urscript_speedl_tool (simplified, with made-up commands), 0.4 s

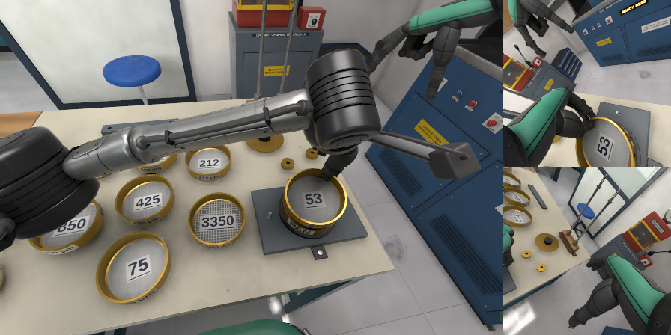R 288 185 379, 1 100 -1, -63 1 77, 96, tips 15 -12 123, 24 105 124, 6 106 125, -10 40 66, -21 39 60. L 155 294 233, 1 100 0, -57 0 -82, 0, tips 15 -39 125, 24 -51 125, 7 -52 126, -10 -43 56, -22 -42 51. Base. Camera 1183, 4 77 63, 100 -5 0

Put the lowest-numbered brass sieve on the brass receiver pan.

right: speedl(in_tool([0.000, 0.000, 0.000, 0.00, 0.00, 0.00]), a=5)
right: rq_move(0)
right: set_thumb([0.000, 0.000, 0.000])
right: set_index([0.000, 0.000, 0.000])
right: set_middle([0.000, 0.000, 0.000])
right: set_ring([0.000, 0.000, 0.000])
right: set_little([0.000, 0.000, 0.000])
left: speedl(in_tool([-0.001, 0.006, 0.042, 0.00, 0.00, 0.00]), a=5)
left: rq_move(255)
left: set_thumb([0.000, 0.000, 0.000])
left: set_index([0.000, 0.000, 0.000])
left: set_middle([0.000, 0.000, 0.000])
left: set_ring([0.000, 0.000, 0.000])
left: set_little([0.000, 0.000, 0.000])
set_base([0.000, 0.000, 0.000])
